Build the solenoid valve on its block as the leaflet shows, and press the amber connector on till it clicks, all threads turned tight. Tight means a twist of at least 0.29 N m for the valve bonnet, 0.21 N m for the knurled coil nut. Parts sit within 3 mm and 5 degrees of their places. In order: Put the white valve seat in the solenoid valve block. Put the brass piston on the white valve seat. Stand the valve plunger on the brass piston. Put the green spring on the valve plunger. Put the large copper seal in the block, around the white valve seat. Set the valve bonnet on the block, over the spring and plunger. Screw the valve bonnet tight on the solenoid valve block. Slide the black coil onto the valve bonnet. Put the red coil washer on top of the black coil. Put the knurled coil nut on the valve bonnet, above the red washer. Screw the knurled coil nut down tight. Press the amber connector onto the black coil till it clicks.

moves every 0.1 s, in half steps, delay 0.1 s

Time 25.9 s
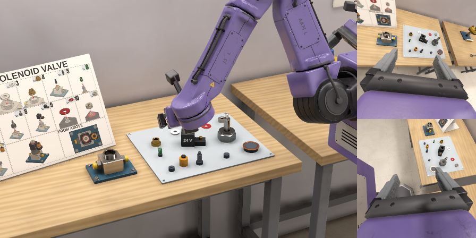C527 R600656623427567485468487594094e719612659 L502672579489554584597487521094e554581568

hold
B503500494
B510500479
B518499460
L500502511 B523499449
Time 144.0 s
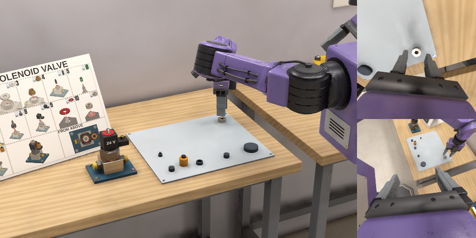C527 R606656638426567496482487597094e729614656 L536727697500600500518500598044e523649617

hold
hold
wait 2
L500512500
L500526500
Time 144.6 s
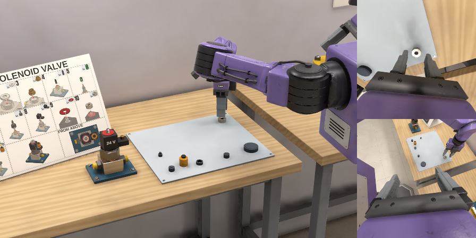C527 R606656638426567496482487597094e729614656 L536728697500600500518500598044e523649617

L503536499
L500536500
L500530500
L500522500
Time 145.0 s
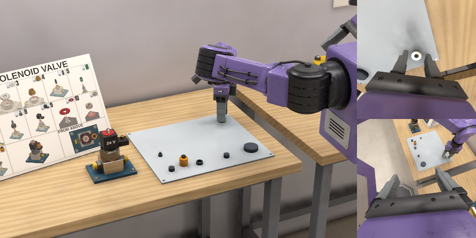C527 R606656638426567496482487598094e729614656 L536733697500600500518500598044e524651618

hold
hold
hold
hold
L500500500499500502479
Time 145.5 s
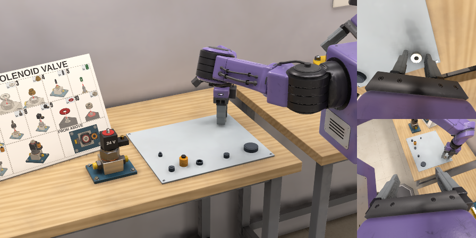C527 R606656638426567496482487597094e729614656 L536735697500600500518500598044e525653618

hold
L500500500
hold
L500498500500500500495
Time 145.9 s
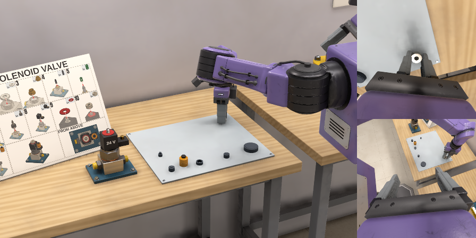C527 R606656638426567496482487597094e729614656 L536735697500600500518500598027e525653618

L499484497
L494468493
L478456480500494500500
L458450464500488500500
L435450446500474500500
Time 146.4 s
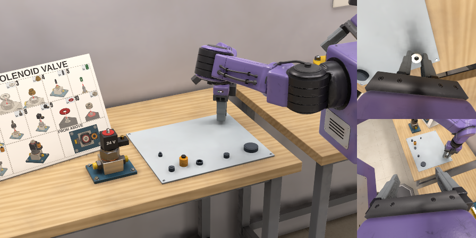C527 R606656638426567496482487598094e729614656 L535731695500600500517500599027e522649615

L420450431500464500500
L412452424499454497500
L408452423499450497500
L408452423498448499500
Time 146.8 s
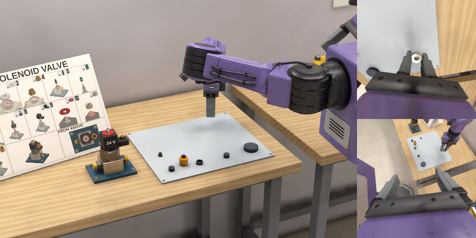C527 R606656638426567496482487597094e729614656 L524724687500600501502499600027e514646606

L410454423498448499500
L410454423498448499500
L410454423500448500500
L410454423500448500500
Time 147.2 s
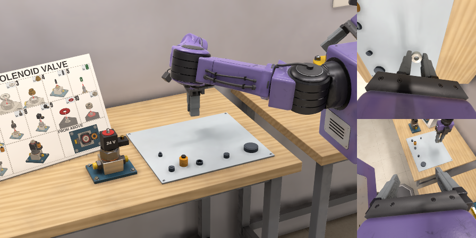C527 R606656638426567496482487597094e729614656 L510717675500600500473500596027e507642593

L410454423499448502500
L410454423498448499500
L410454423498448499500
L410456423498448499500
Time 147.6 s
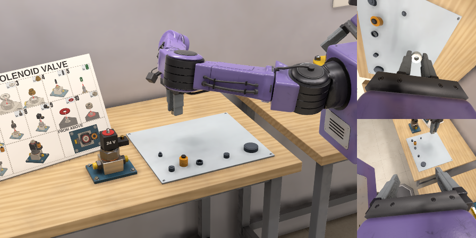C527 R606656638426567496482487597094e729614656 L495709663500600501447499585027e503641580

L410458423500446500500
L410458423499446502500
L408460423499448502500
L408462423498448499500
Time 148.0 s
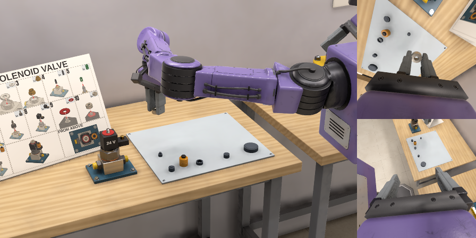C527 R606656638426567496482487597094e729614656 L481703650500600501425500566027e502641569

L408464423498448499500
L406468422500448500500
L406474422499450502500
L410484423499458502500
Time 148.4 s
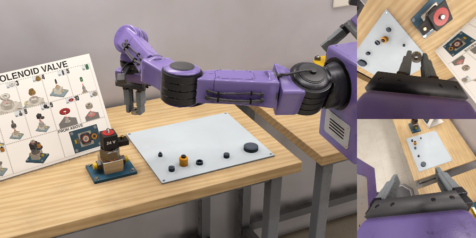C527 R606656638426567496482487597094e729614656 L467697638500600500409500542027e502641562

L419494429500466500500
L432510443500480500500
L449522456500488500500
L469528475
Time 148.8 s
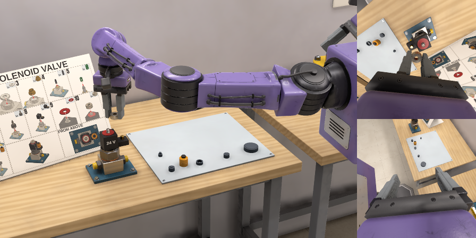C527 R606656638426567496482486597094e729614656 L452696626501600501402500522027e502643558

L485526488
L495518496
hold
hold
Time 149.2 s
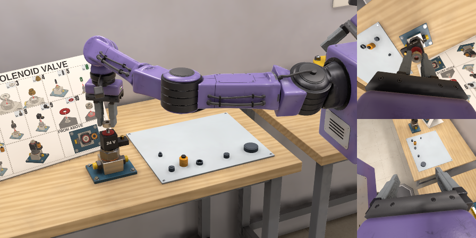C527 R606656638426567496482487597094e729614656 L449699624500600500402500521027e502643558

hold
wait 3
L502502501
L502506501
L502510501
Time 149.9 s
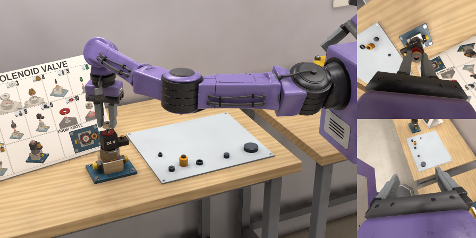C527 R606656638426567496482487597094e729614656 L449700624500600500402500521027e502643558

L500510500
L500510500
L500510500
L501510498
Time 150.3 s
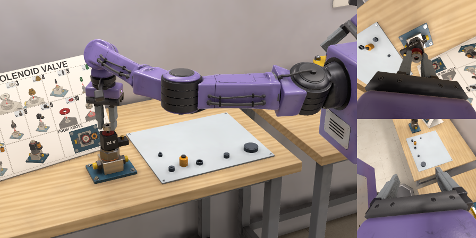C527 R606656638426567496482487597094e729614656 L449702624500600500402500521027e502644558

L500512500500508500500
L500510500500546500500
L500506500500590500500
L500506500500628500500
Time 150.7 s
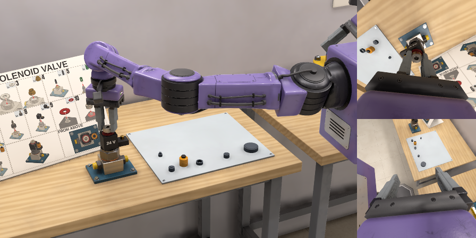C527 R606656637426567496482486597094e729614656 L449703623500600500405500531027e502644558

L500506500500646500500
L500506500500652500500
L500506500499654502500
L500506500499654502500
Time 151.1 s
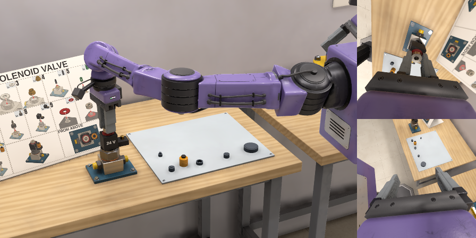C527 R606656637426567496482486597094e729614656 L449703623500600500453500588027e502643558

L500504500500652500500
L500504500500652500500e499504497
L501504498500650500500
L501504498500650500500
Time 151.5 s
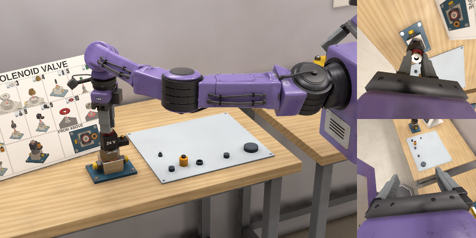C527 R606656638426567496482487597094e729614656 L449703624500600500542500591027e502643558

L501504498500650500500
L500504500500650500500
L500504500500652500500
L500502500500652500500
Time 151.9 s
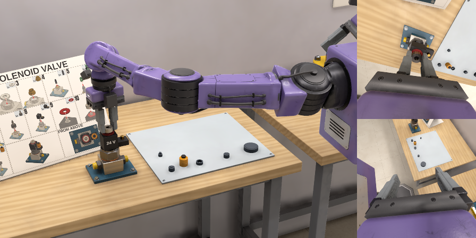C527 R606656638426567496482486597094e729614656 L449703624500600500591500542027e502643558

L500502500500650500500
L500502500500650500500
L500502500499650502500
L500502500499650502500
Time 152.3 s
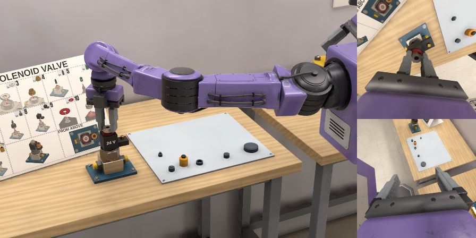C527 R606656638426567496482486597094e729614656 L449703624500600500593500463027e502643558

L500502500500650500500
L500500500500648500500
L500500500500642500500
L500500500500604500500
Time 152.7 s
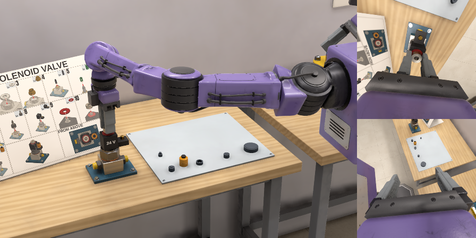C527 R606656638426567496482486597094e729614656 L449703624500600500537500407027e502643558

L500500500500560500500
hold
L500500500500508500500
hold
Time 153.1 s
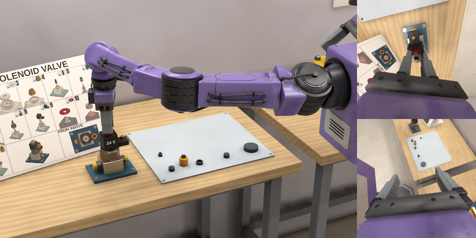C527 R606656638426567496482487597094e729614656 L449703624500600500502500400027e502642558

hold
hold
L500500500500500500510
hold
hold
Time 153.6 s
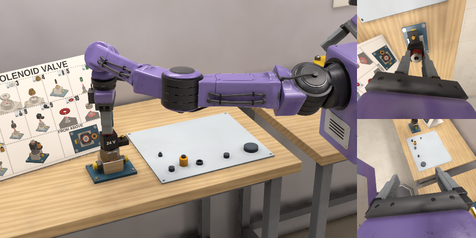C527 R606656638426567496482487597094e729614656 L449703624500600500501500400037e502642558

hold
L500500500500476500500
L500500500500432500500
L500500500500390500500
L500500500500364500500
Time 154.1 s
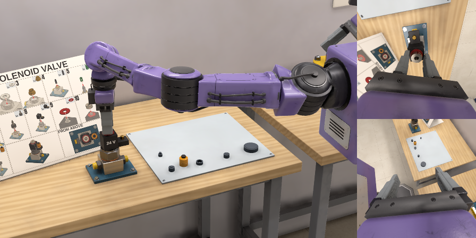C527 R606656638426567496482487597094e729614656 L449703624500600500519500402037e502642558

L500500500500354500500
L500500500500350500500
L500500500500348500500
L500500500500348500500
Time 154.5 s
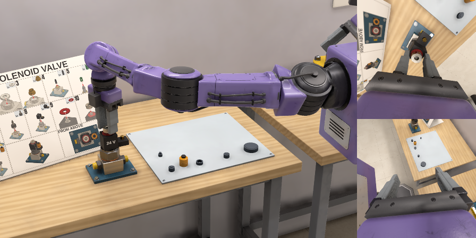C527 R606656638426567496482487597094e729614656 L449703624500600500577500436037e502642558

L500500500500348500500
L500498500500348500500
L500498500500350500500
L500500500500350500500
